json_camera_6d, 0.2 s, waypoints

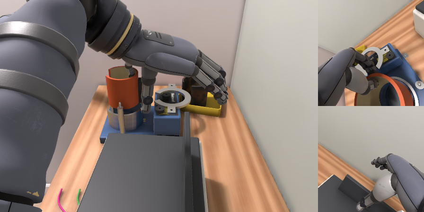R 35 -13 395, 21 74 64, 97 -25 -3, 96, tips 15 -12 123, 21 106 124, 4 106 125, -13 107 122, -28 104 102. L -56 -81 750, -2 85 53, -100 -2 0, 19, tips 15 -27 124, 23 -60 126, 6 -61 125, -10 -43 55, -22 -42 50. Base. Camera 517, 0 -84 -54
{"right": {"position": [0.035, -0.013, 0.395], "rotation": [-0.135, -0.630, 0.764, 0.968, -0.247, -0.032], "gripper": 0.096, "thumb": [0.015, -0.012, 0.123], "index": [0.021, 0.106, 0.124], "middle": [0.004, 0.106, 0.125], "ring": [-0.013, 0.107, 0.122], "little": [-0.028, 0.104, 0.102]}, "left": {"position": [-0.056, -0.081, 0.750], "rotation": [-0.006, 0.526, -0.851, -1.000, -0.019, -0.004], "gripper": 0.019, "thumb": [0.015, -0.027, 0.124], "index": [0.023, -0.060, 0.126], "middle": [0.006, -0.061, 0.125], "ring": [-0.010, -0.043, 0.055], "little": [-0.022, -0.042, 0.050]}, "base": [0.000, 0.000, 0.000]}

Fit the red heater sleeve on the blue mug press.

{"right": {"position": [0.035, -0.013, 0.395], "rotation": [-0.135, -0.631, 0.764, 0.968, -0.247, -0.032], "gripper": 0.096, "thumb": [0.015, -0.012, 0.123], "index": [0.021, 0.106, 0.124], "middle": [0.004, 0.106, 0.125], "ring": [-0.013, 0.107, 0.122], "little": [-0.028, 0.104, 0.102]}, "left": {"position": [-0.054, -0.071, 0.757], "rotation": [-0.015, 0.520, -0.854, -1.000, -0.019, 0.006], "gripper": 0.004, "thumb": [0.018, -0.055, 0.114], "index": [0.021, -0.045, 0.120], "middle": [0.005, -0.048, 0.119], "ring": [-0.010, -0.043, 0.056], "little": [-0.022, -0.042, 0.050]}, "base": [0.000, 0.000, 0.000]}
